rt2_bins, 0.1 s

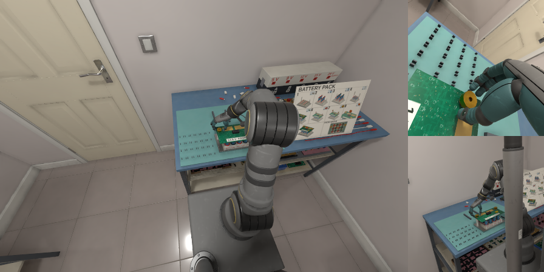R 453 -17 106, 1 -1 -100, 32 95 0, 31, tips 13 17 105, 18 61 105, 3 61 105. Base. Camera 13 145 651, 60 -11 -80, -18 -98 0

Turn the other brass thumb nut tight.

0 128 128 128 128 128 174 156 128 128 128 128 128 128 128 128 128 128 128 128
